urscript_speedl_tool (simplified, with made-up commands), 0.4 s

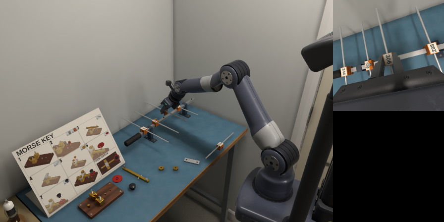R -30 859 1371, -43 82 38, 65 0 76, 23. Base. Camera 994, -1 54 84, 100 2 0

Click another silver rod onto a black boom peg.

speedl(in_tool([-0.028, -0.005, 0.045, -0.01, 0.00, 0.02]), a=5)
rq_move(255)
set_base([0.000, 0.000, 0.000])
